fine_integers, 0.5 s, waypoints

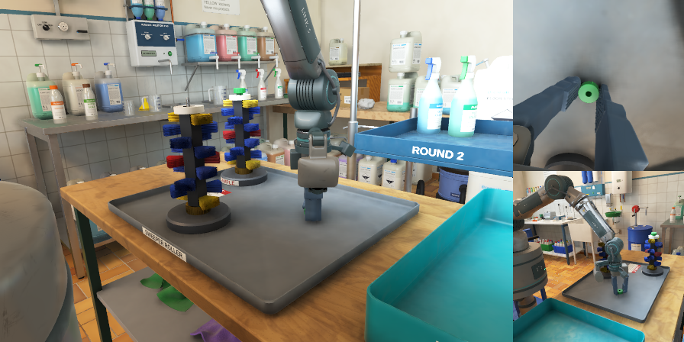R 655 -124 18, 0 0 -100, -94 -34 -1, 30. Camera 15 -298 303, 87 41 -28, 41 -91 -4
65527,-12448,1848,-25697,17988,-39,3050

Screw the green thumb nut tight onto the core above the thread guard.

65028,-11227,7651,-25843,17756,-52,0
